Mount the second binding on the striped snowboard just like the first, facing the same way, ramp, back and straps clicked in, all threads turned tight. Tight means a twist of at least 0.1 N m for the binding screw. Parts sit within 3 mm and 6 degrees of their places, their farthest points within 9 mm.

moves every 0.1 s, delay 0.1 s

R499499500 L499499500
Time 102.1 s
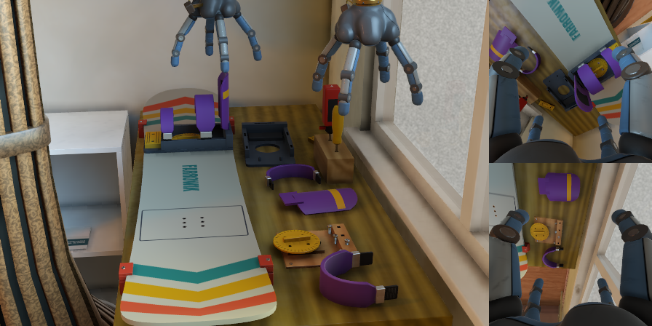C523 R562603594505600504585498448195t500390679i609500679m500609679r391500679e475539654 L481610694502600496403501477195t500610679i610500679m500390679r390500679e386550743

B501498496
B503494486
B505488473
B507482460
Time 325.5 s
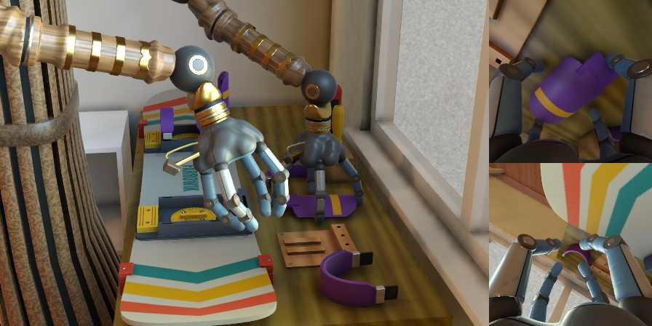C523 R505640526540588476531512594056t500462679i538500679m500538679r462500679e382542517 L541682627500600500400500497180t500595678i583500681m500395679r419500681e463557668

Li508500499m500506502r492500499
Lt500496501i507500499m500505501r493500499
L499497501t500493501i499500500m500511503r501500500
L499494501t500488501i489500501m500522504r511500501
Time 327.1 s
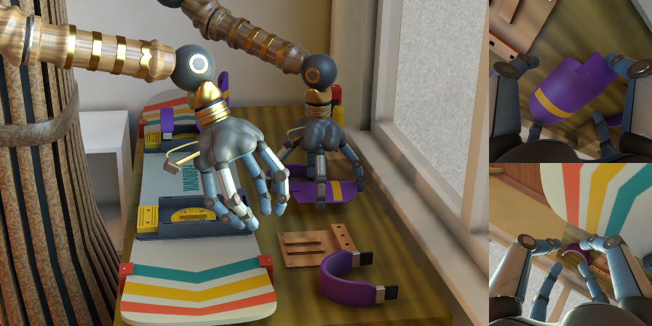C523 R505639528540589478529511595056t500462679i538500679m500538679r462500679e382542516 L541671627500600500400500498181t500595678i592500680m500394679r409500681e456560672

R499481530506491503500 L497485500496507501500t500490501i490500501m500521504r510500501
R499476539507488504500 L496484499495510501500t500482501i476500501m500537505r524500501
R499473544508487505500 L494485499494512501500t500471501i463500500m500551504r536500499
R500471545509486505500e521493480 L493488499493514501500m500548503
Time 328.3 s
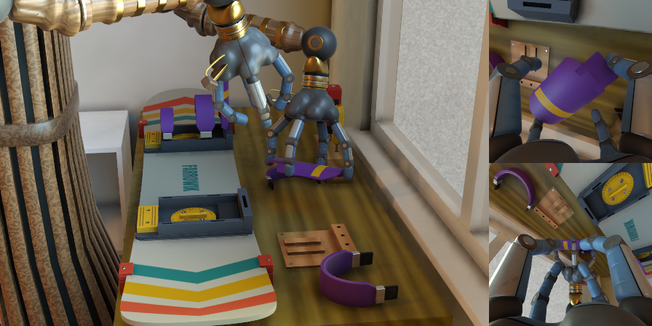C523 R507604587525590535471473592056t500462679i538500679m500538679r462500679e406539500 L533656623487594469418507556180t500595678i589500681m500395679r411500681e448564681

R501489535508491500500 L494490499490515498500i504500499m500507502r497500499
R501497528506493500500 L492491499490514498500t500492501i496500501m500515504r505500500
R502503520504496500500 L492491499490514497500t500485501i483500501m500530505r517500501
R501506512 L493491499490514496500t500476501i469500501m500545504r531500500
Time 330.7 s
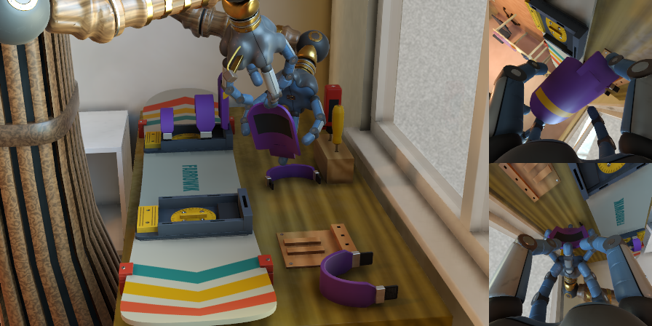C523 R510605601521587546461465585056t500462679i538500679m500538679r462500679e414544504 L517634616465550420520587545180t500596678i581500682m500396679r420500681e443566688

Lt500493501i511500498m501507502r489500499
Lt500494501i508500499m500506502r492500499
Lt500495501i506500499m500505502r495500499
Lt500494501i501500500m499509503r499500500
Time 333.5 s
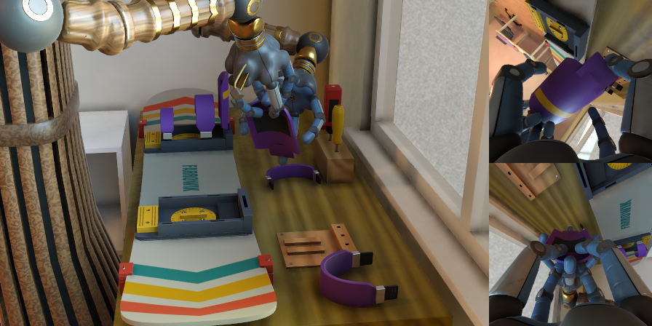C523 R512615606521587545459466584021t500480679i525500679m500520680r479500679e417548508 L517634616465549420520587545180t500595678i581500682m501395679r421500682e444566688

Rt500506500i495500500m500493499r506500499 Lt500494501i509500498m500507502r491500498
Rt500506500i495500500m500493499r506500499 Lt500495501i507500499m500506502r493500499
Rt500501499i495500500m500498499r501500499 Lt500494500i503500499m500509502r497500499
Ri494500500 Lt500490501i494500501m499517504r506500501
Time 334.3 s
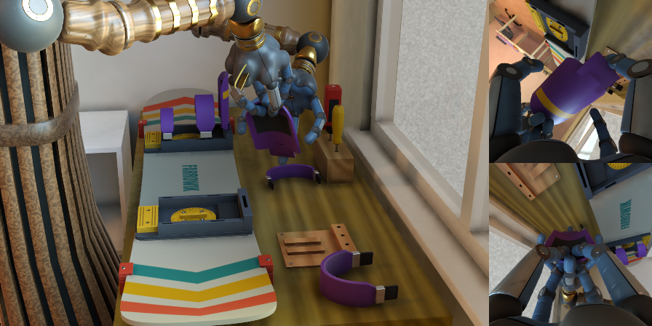C523 R512615606521587545459466584009t500486679i517499678m500515680r484501679e417548508 L517634616465549420520587545177t500595678i564500681m501398679r436500681e444566688

Rm500485492r514499493 Lt500482502i509500502m499525505r492500501
Lt500486502i521500501m498518504r485499501
Ri492502496 Lt500489502i522500500m499513504r482498500
Lt500491501i517500498m500510503r484500499
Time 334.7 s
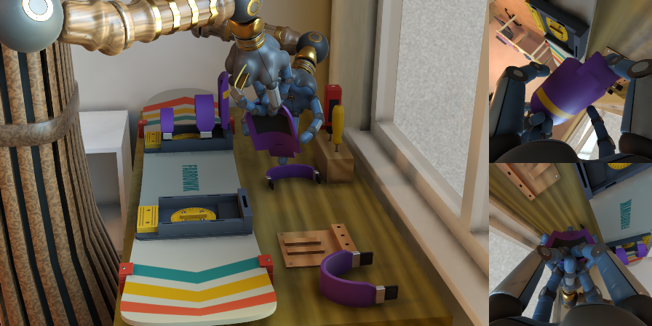C523 R512615606521587545459466584008t500487679i516499677m500514680r485501679e417548508 L517634616465549420520587545180t500595678i578500682m500396679r423499682e443566688

Lt500493501i514500498m500507502r487501498
Ri492503496r513497492 Lt500494501i510500499m500506502r490501499
Lt500495501i508500499m500505501r492501499
Lt500496501
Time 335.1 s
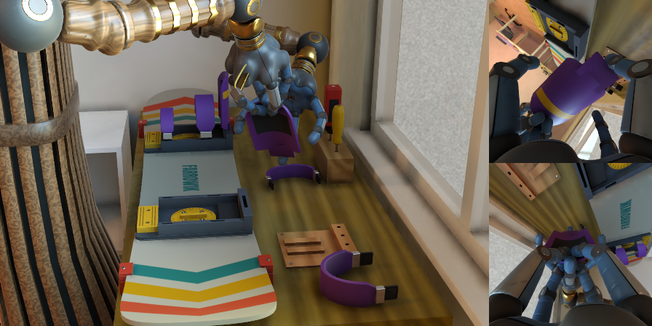C523 R512615606521587545459466584008t500487679i516499678m500514680r485501679e417548508 L517634616465549420520587545181t500595678i591500681m501395679r410500680e444566688

Li503500499m499504501r497500499
Li502500499r498500499
Ri493504496m499485491 Li502500499
hold
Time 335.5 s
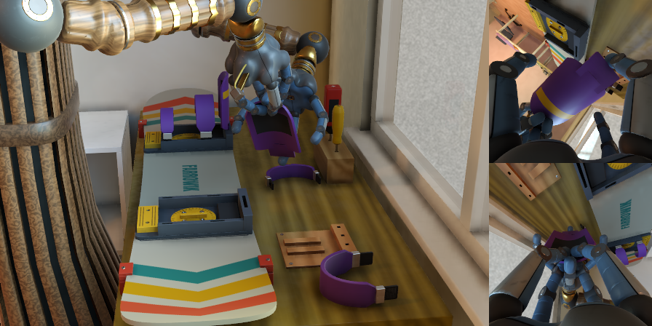C523 R512615606521587545459466584008t500487679i516499678m500514680r485501679e417548508 L517634616465549420520587545181t500595679i595500679m500394679r406500679e444566688

Lm500503501r499500500
Lt500497500
Lt500499500m500501500
Lt500501500m500499500
Ri494505497 Lt500502500i501500500m500499500r499500500
Lt500502500i502500500m500498500r498500500
Lt500503500i503500500m500498500r497500500
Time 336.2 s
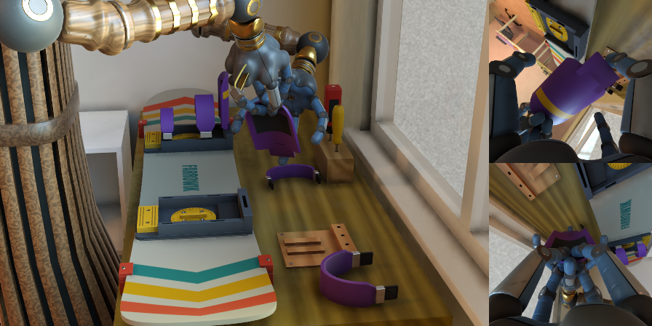C523 R512615606521587545459466584008t500487679i516500678m499514680r485501679e417548508 L517634616465549420520587545185t500597679i597500679m500392678r404500679e444566688

Rt499509495r514496492 Lt500507500i507500500m500497500r493500500
Lt500510501i511500500m500499501r488500500
Lt500509501r490500500
Lt500505500
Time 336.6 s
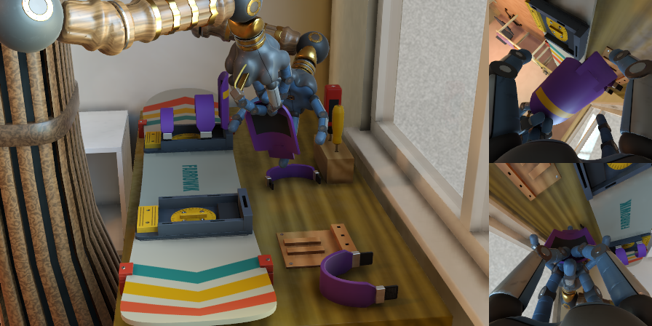C523 R512615606521587545459466584008t500487679i516500678m499514680r485501679e417548508 L517634616465549420520587545195t500608679i609500679m500390679r392500679e444566688

hold
Rt499508495m500484491
Rt499508495
Rt499509495
Rt499509496i495505497
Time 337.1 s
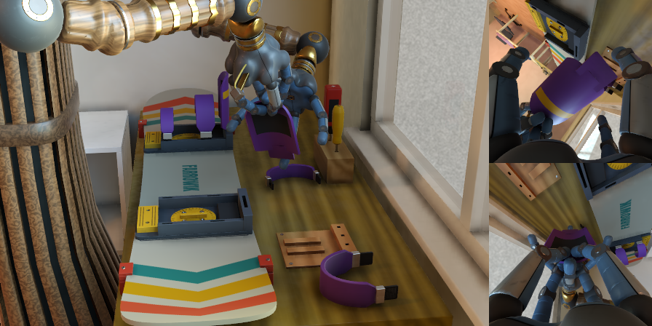C523 R512615606521587545459466584008t500487679i516500678m499514680r485501679e417548508 L517634616465549420520587545195t500609679i609500679m500390679r391500679e444566688

Rt499509496
Rt499509495
Rt499509495
Rt499509495
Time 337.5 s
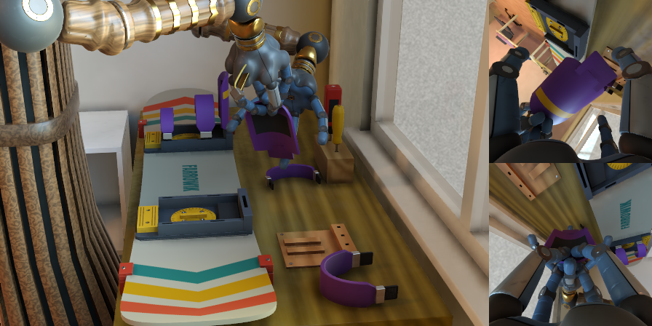C523 R512615606521587545459466584008t500487679i516500677m499514680r485501679e417548508 L517634616465549420520587545195t500609679i609500679m500390679r391500679e444566688

Rt499508495
R498500498t498508495 L500498502
R498502496t498509495e502496496 L500496504
R497504494t498509496i495505498 L501493508
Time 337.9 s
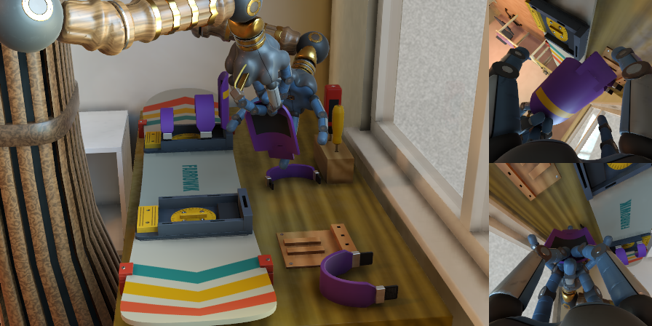C523 R512615605521587545459466584008t500487679i516500677m499514680r485501679e417547507 L517633617465549420520587545195t500609679i609500679m500390679r391500679e444566688

R496504492t498509496 L503491512
R496504492499501501500t498509496 L505488516
R495503493499503502500t498509495 L507486520
R495501495498507505500t498509495 L510488521502498500500
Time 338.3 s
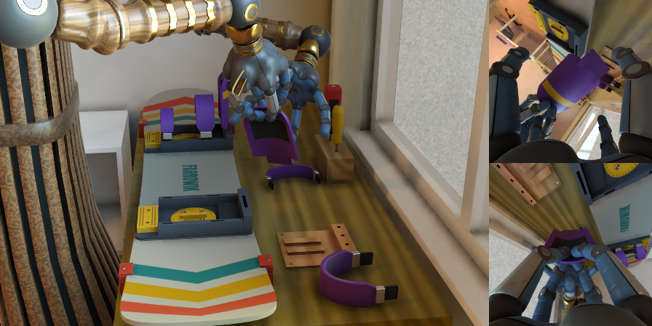C523 R510618602520587544461466585008t500487679i516500678m499514680r485501679e415546506 L520628623466549420520587545195t500609679i609500679m500390679r391500679e444566689

R494499496497511507500t498509495 L513490520504496501500
R494498497496513508500t498508495 L516492519506494501500
R494498498495514509500t498508495 L519495518509491501500
R494498498495515509500t498508495 L521497517510489502500
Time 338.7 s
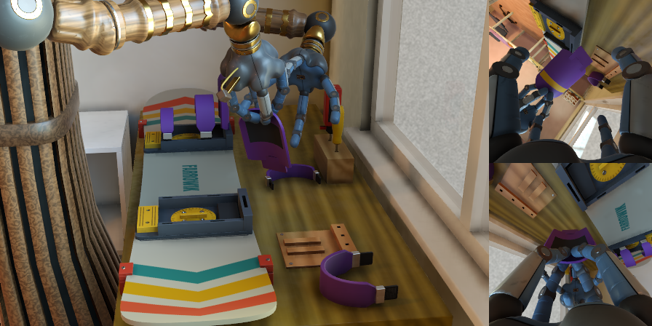C523 R508617599517592536482467593008t500487679i516500678m499514680r485501679e413549511 L528626631473557422514582555195t500609679i609500679m500390679r391500679e445566690

R493498498495515508500t498509496 L521498516511487502500
R494497498494515507500t498509496 L519498515511486502500
R494497498494515507500t498509496 L514498515511486502500
R493498498495515507500t498509495 L506499515510486501500
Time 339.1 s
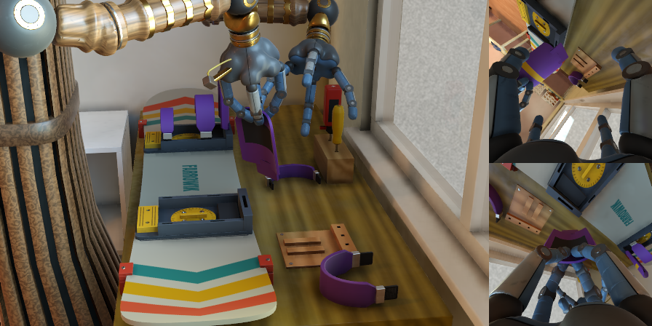C523 R506617598514595527505472596008t500487679i516500678m499514680r485501679e412553518 L537625637484567428501573568195t500609679i609500679m500390679r391500679e444566691

R493498498495515507500t498509495 L498499515510486500500
R493498498494515506500t498509495 L490499515509485500500
R494498498494515506500t498508495 L485499515509485500500
R494498498494515505500t498508495 L482499515508485500500
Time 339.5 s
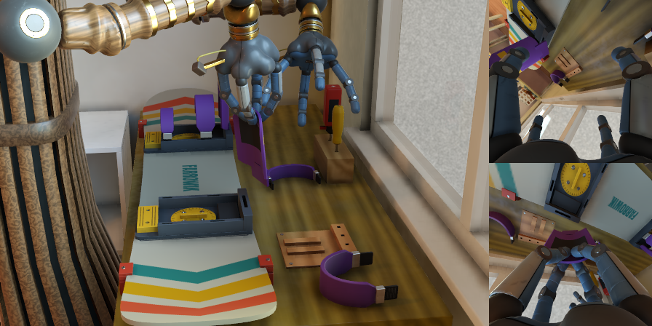C523 R503616596509598518530481593008t500487679i516500678m499514680r485501679e412557525 L536626644500578437483562577195t500609679i609500679m500390679r391500679e431568692

R494498498493515505500t498508495e505507514 L482499514508485500500
R494498498493516505500t498509496e506507514 L481500514507484500500
R494498498494516504500t498509496 L479501514507484499500
R494500498494515503500t498509495m500483490 L474504512507484498500
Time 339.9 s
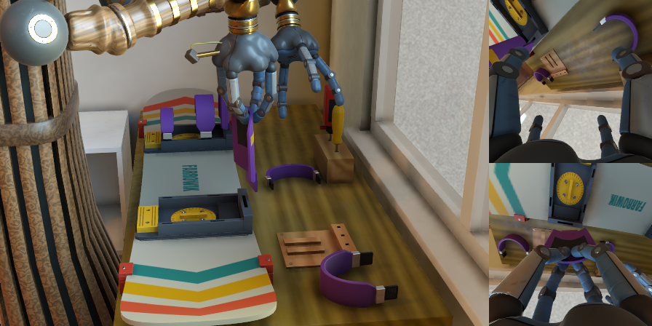C523 R500616595504600506556493583008t500487679i516500678m499514680r485501679e414560531 L528626652516586451463551577195t500609679i609500679m500390679r391500679e413569694

R494502498494513503500t498509495 L469507510506484498500e452496507
R495507499495509502500t498509495m500484491 L463512508505484498500
R498511499497505501500t498509495 L458516506505484497500
R499509500t498509495 L454519504505484497500
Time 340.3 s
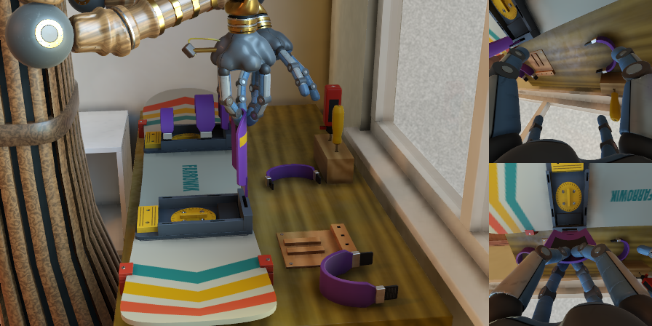C523 R499618594501600499567500574008t500487679i516500678m499514680r485501679e414561534 L516630657528588462448547571195t500609679i609500679m500390679r391500679e390566698

R499505500t498508495 L453519504505484497500
R499502500t498508495 L457517503504485496500
Rt498509495 L464514502503488496500
Rt498509495m500483490 L473511501503492498500
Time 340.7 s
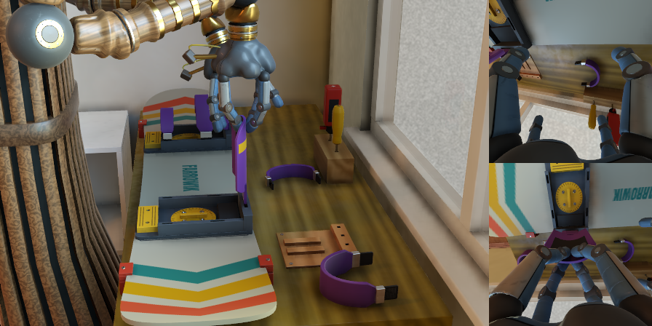C523 R499621594500600499568501573008t500487679i516500678m499514680r485501679e414561535 L495639660541588477434546559195t500609679i609500679m500390679r391500679e367557698

Rt498509495 L483507501502494499500
Rt498509496r515496492 L492503501
Rt498509496 L497501501
Rt498509495 L499500501500500500500
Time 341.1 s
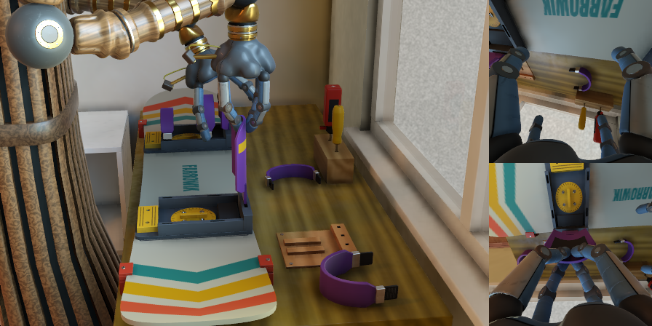C523 R499621594500600499568501574008t500487679i516500678m499514680r485501679e414561534 L491640660543588481431546556195t500609679i609500679m500390679r391500679e362555697

Rt498509495
Rt498509495 Lt500497500i498500500m500503500r502500500
R499501500t498509495 Lt500491500i492500500m500508500r508500500
R499502500500499500500t498509495 Lt500494500i497500500m500503500r502500500
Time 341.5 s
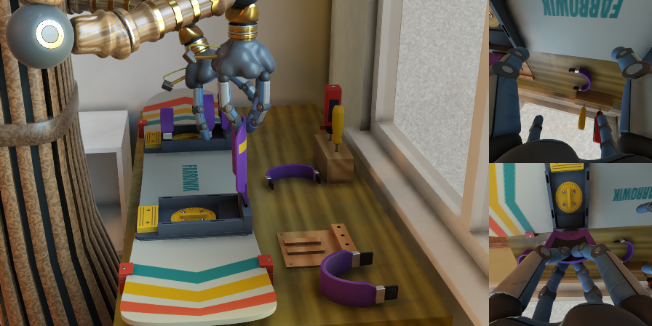C523 R499621594500600499568501574008t500487679i516500678m499514680r485501679e414561534 L491641660543588481431546556195t500607679i607500679m500393679r393500679e362555697

R499503500t498509495 Lt500495502i491500503m500508503r508500503
R499503500501499500500t498509495 Lt500502500i499500500m500501500r501500500
R499503501t498509495 Lt500499500i498500499m500502499r502500499
R499502501t498509495
